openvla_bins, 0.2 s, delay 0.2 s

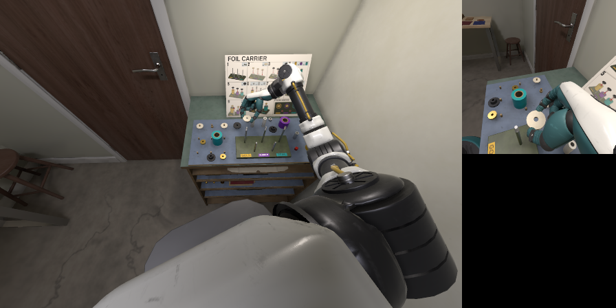R 71 -160 696, -30 82 49, -83 -48 28, 18, tips 15 23 124, 15 69 125, 6 45 64, -10 43 57, -22 42 52. Base. Camera 672, 0 -52 -86

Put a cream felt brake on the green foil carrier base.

149 136 124 128 126 124 9 128 128 128 128 128 128 128 128 128 128 128 128 128 128 128 128 128 128
